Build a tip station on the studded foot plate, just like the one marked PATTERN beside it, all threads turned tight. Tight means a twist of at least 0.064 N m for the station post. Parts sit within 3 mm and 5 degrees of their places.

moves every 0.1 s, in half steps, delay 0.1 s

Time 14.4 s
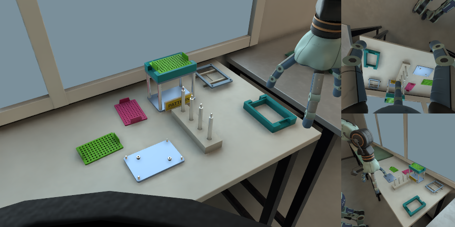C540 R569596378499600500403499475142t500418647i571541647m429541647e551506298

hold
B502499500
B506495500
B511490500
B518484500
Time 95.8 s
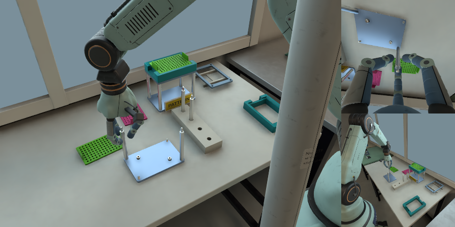C540 R465634389500600500405500469022t500481647i517509646m484509646e534522370

R500500500500384500500
R500500500500406500500
R500500500502456500500
hold
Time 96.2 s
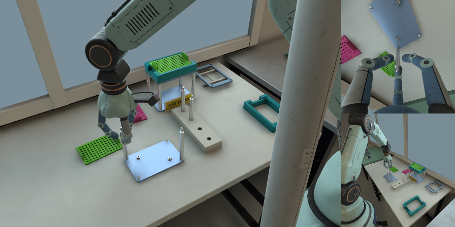C540 R465634389500600500451500413022t500481647i517509646m484509646e534521370

hold
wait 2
R500502500
hold
R500502500
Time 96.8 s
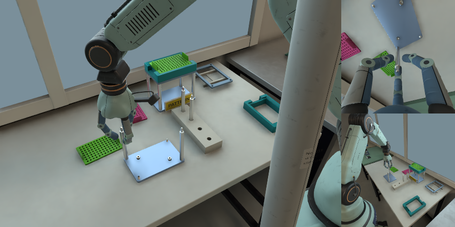C540 R465634389500600500452500412022t500481647i517509646m484509646e534521370

hold
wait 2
R500500502t500505500i496498501m503498501
R500500502500502500500
R500500502t500505500i496498500m504498500
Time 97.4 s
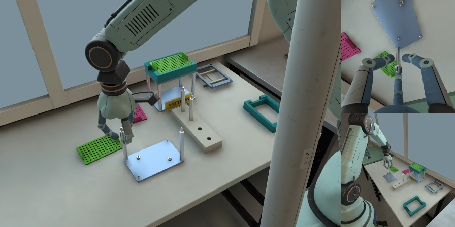C540 R465634389500600500452500412019t500483647i516509647m485509647e534522370

R500500502500502500500t500505500i494497500m505497500
R500500500500504500500t500505500i494497500m505497500
R500500500500512500500t500505500i495497500m505497500
R500500500500548500500t500501500i497498499m502499499
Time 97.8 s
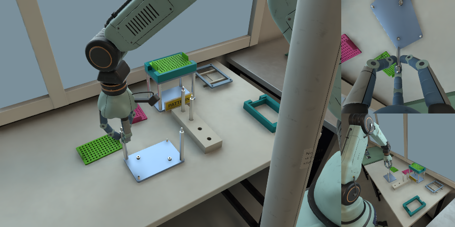C540 R465634389500600500449500414009t500488647i511506648m489506648e534522370

R498500500498584500500t500507495i489494493m510494493
R498502500498598500500t500514492i481490487m518489488
R498500502500602500500t500518489i476488483m522487484
R498498502500604502500
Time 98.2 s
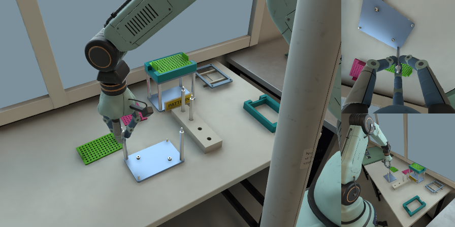C540 R465634389500600500409500459006t500489646i510505647m491506646e533522370

R496498503500602502500
R499498504500602500500
R499498504500600500500
R499498504500576502500
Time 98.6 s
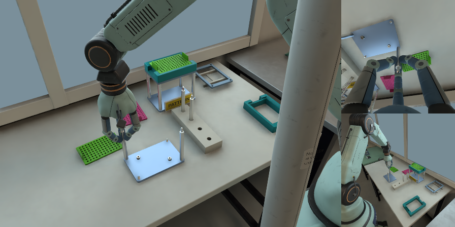C540 R465634389501600500406501535005t500490646i510505647m491505646e533522370

R501498504502554502500
R501498504502546500500
R501498504500542500500
R501498504500542502500m519487486
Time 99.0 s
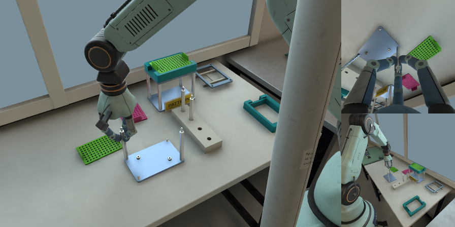C540 R465634389501600500429500570005t500489646i510504647m491505646e533522370

R501498504500540502500
R501498504500542500500
R501498504500542500500
R501498504500542500500
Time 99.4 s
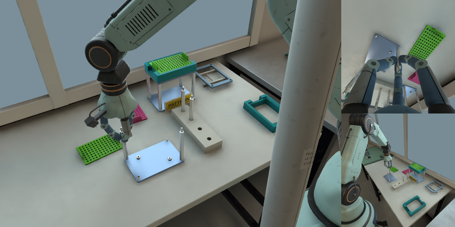C540 R465634389500600500455500589005t500489646i511504647m491505646e533522370

R503498504500542500500i475491483
R503498504500542500500
R503498504502542500500i474493483m517485486
R503498504502542502500
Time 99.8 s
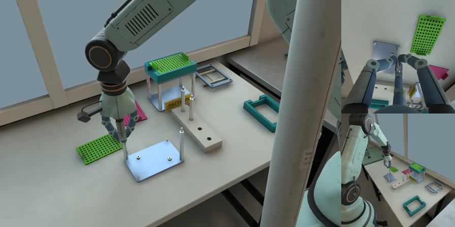C540 R465634389500600500485500599005t500489646i512502647m493506646e533522370

R501498504500540502500i472495483m516484487
R503498504500542500500
R503498504500542500500
R502498502500542500500t501518490i471496483m514483487
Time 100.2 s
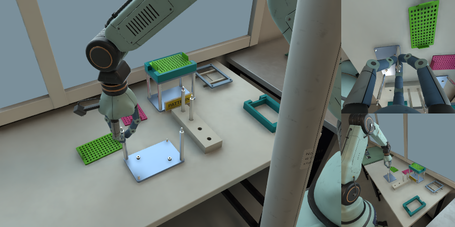C540 R466634389500600500516500599005t500489646i512501647m494507646e534522370

R502498502500542500500
R500498502500542500500t501517490i471498483m512482488
R502498502500542500500
R502498502500542500500t501517490i470499483m512481488
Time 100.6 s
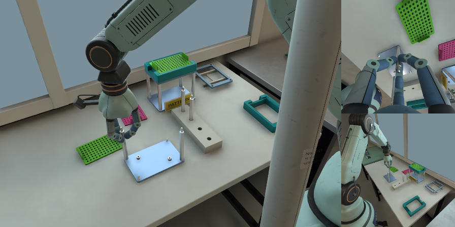C540 R465634389500600500546500589005t500489646i512501647m494507646e534522370

R503498504500544500500t501518490m511479487
R504498501500544500500t501518490i470500483m511478487
R504498501502542500500t501518490i471502484m511477486
R504498501502542500500t502518490i471503484m511476486
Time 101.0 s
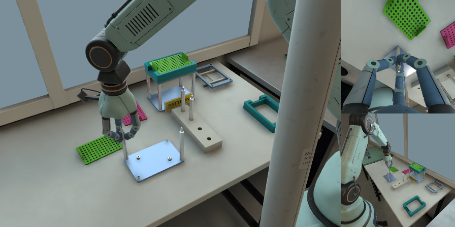C540 R465635389500600500572500570005t500489646i511499646m494508646e534522370

R504498501500542500500t502518490i470504484
R506498501500544500500t502517490m511475486
R506498499500544500500t502518489i471505484m511475485
R505498497500542500500t502518489i472506485m512474485
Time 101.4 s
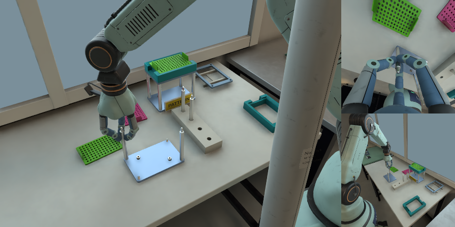C540 R465635389500600500590500544005t500489646i510498646m493508646e534522370

R505498497500542500500t502518490
R505498497500542500500t502518490
R505498497500540498500t502518490
R505498495500526498500t502518489i474506486m511473485
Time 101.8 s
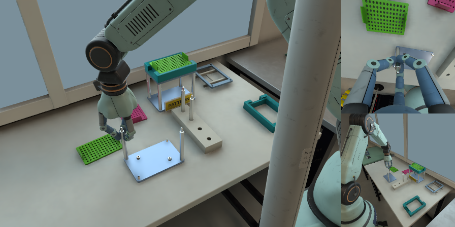C540 R465635389500600500599500514004t500489646i508498645m494509646e534522370

Rt502518489i475507487
Rt502518489
Rt502518489
Rt502514492i481503490m511480488
Rt501505497i494500497m504494497
R505496495500502500500t500499500i501501500m499500500
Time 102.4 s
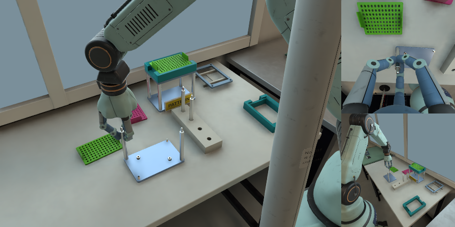C540 R465635389500600500600500506005t500489646i509497645m495510646e533522370

Rt500497500i502502500m496501500
Rt500496500i503504500m494502501
R504488497500482500500t500489499i511511500m486504500
R502474498500460500500t500488499i512512500m488502501
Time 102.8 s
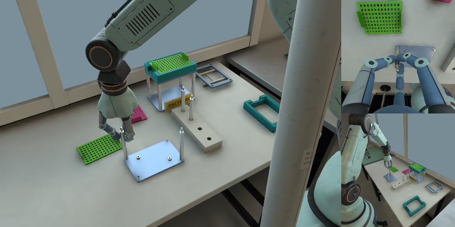C540 R466634389500600500600500507013t500484647i513499645m491512646e534521370

R500456500500432498500t500493500i508512501m491500501
R502444502500408498500t500499500i502506501
R515450511500394500500i498503501
R529462522500388500500
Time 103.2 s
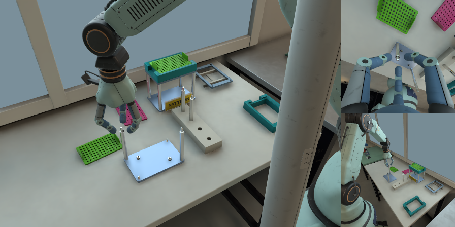C540 R466624389500600500580500560032t500476646i522511646m480512647e537518369

R544478534500388498500
R552486542500386498500
R554490544500386498500
R556492543500384498500
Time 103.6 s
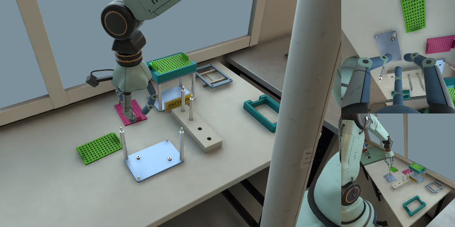C540 R476619397499600500510500600031t500476646i520512646m480512647e545514370

R556492543500386498500
R556490543502386498500
R556490543502384498500
R554492544500386498500
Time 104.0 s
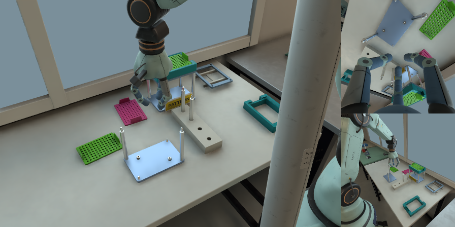C540 R488617406500600500430499572031t500476646i520512646m480512647e553511371

R554496542500388498500
R554498542500386498500
R554506542502386498500
R551514540502386498500
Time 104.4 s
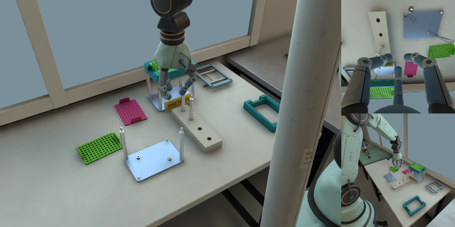C540 R500617415500600500400499495031t500476646i520512646m480512647e559509372

R549522537500390498500
R544526536500396498500
R534522527500420500500
R522516518502446500500
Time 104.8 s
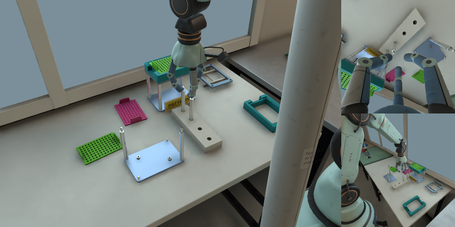C540 R510622424500600499433499426031t500476646i520512646m480512647e562509375

R512508508502472500500
hold
hold
hold
R498514500
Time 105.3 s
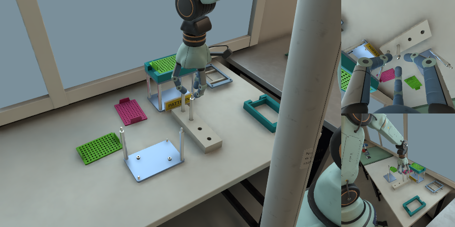C540 R512623425500600500447500415031t500476646i520512646m480512647e563509376

R498528498
R498540498
R500544500
R500540500
